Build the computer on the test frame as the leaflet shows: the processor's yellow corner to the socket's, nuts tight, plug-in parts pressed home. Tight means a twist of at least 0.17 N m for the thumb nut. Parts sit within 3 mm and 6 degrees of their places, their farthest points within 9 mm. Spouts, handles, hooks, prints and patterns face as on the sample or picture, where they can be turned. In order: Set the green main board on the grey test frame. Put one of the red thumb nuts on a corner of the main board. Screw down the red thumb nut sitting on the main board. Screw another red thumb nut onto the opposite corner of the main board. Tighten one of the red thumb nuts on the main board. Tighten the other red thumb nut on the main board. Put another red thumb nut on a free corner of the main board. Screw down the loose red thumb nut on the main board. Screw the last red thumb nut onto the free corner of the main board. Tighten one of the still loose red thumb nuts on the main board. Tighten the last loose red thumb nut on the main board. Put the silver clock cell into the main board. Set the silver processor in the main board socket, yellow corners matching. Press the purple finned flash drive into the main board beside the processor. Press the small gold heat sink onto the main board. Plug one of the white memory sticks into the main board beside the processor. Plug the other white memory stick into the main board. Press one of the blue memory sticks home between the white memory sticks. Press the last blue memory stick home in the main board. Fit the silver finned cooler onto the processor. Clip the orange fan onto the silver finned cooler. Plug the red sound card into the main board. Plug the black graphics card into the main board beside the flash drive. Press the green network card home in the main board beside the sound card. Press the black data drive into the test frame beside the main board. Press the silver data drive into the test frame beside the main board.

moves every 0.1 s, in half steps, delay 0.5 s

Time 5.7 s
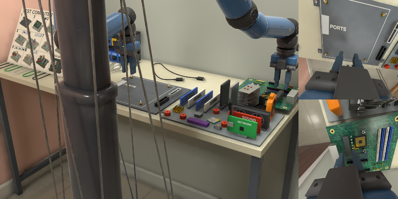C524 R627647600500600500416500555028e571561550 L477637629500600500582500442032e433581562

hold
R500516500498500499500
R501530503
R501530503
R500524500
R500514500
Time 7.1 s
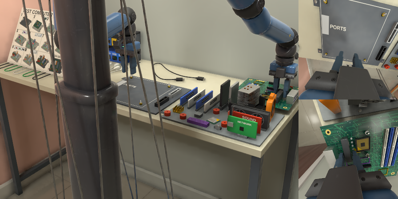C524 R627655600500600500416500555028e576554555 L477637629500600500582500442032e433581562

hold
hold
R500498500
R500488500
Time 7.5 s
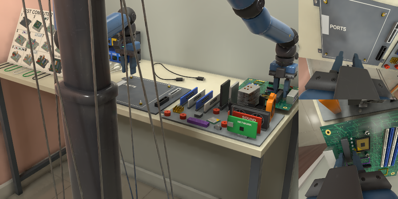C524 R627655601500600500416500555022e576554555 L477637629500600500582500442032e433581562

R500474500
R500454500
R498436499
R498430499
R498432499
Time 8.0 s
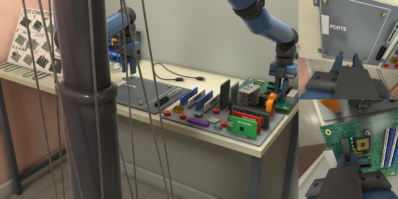C524 R627654600500600499416500555017e575555554 L477637629500600500582500442032e433581562

R497430498500496500500
R492434498500490500500
R481452494500474500500
R466472487500458500500
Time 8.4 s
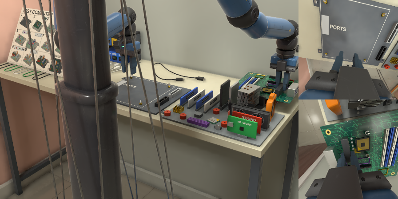C524 R627644600500600499416501555017e569562548 L477637629500600500582500442032e433581563

R457486487502450501500
R451490488502446501500
R448492491500444500500
R447494493500446500500
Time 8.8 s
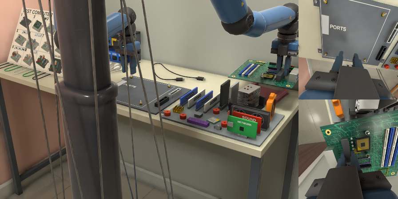C524 R625629600501600499413501549017e565566545 L477637629500600500582500442032e433581563

R443494495499446502500
R438492495499446502500
R436492496500446500500
R433492496499446502500
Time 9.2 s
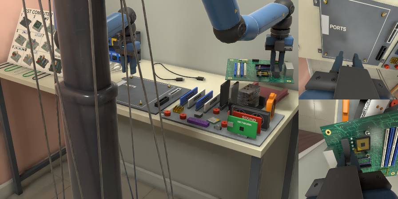C524 R615626597501600500401501511017e557572540 L477637629500600500582500442032e433581563

R430492497499446502500
R428492500501446503500
R432494507501444503500
R434494515499444502500
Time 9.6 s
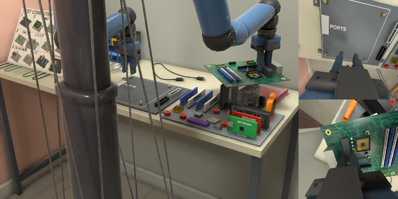C524 R602625596501600500405501468017e548576535 L477638630500600500582500442032e433581563

R437492522500446500500
R439492525500446500500
R439494530499446502500
R442494533499446502500
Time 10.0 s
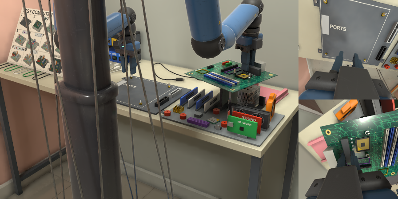C524 R587624596501600500427501431017e541579530 L477637629500600500582500442032e433581563

R442494536499446502500
R444494537499446502500
R445494535499446502500
R444492533500446500500
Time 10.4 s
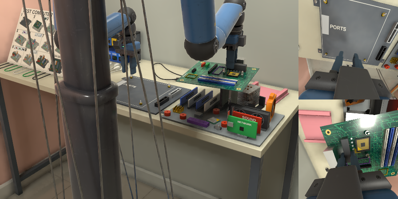C524 R573623601501600500464501407017e537579531 L477637629500600500582500442032e433581563

R442492529500446500500
R442494525499446502500
R443494523499446502500
R442492520500446500500
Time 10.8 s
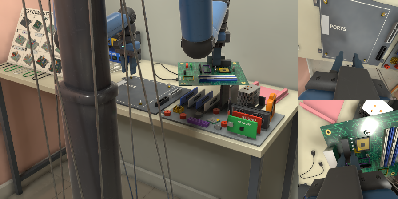C524 R560622609501600500506500400017e535578535 L477637629500600500582500442032e433581562

R445494515500448500500
R453498510500454500500
R465512505500464500500
R477526503497476501500
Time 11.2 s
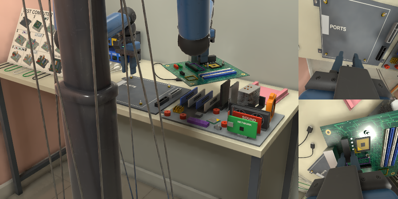C524 R547621615500600500547500412017e532577539 L477637629500600500582500442032e433581562

R490526501497490501500
R497518501500498500500
hold
hold
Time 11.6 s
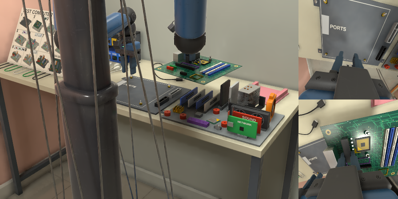C524 R536621619501600501577500436017e530577540 L477638629500600500582500442032e433581562

hold
hold
hold
B500504500
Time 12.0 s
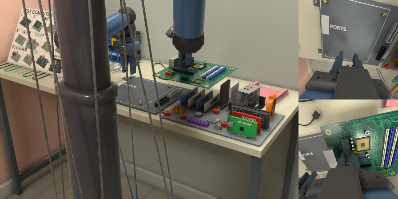C524 R534627619500600500581500442017e529577540 L477638629500600500582500442032e433581562

B499511500
B498520500
B497528500
B496534500
R492498502 B495539501
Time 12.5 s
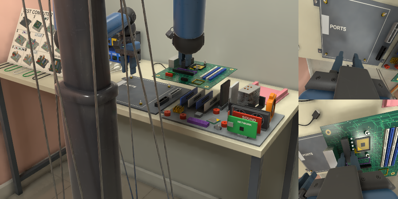C524 R534627619500600500581500442017e529577540 L477637629500600500582500442032e432581563

B495544501
B495547500
B495549500
B495550500
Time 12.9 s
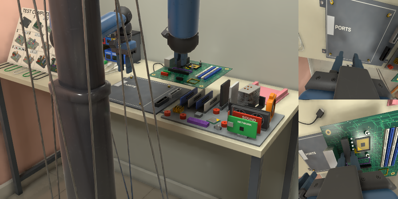C524 R526627624500600500581500442017e519577546 L469637634500600500582500442032e422581568

B495549500
B495547501
B495544501
B495540500
